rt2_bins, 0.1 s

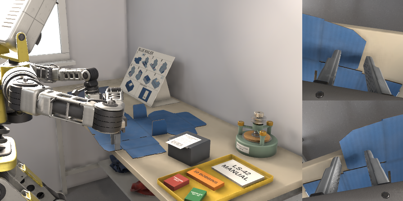R 372 -142 24, 0 7 -100, 0 100 7, 40. L 373 205 24, 0 -7 -100, 0 100 -7, 40. Base. Camera -1 -1356 612, 38 87 -31, 92 -40 0

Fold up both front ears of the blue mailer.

0 128 128 127 128 128 128 161 128 128 127 128 128 128 162 128 128 128
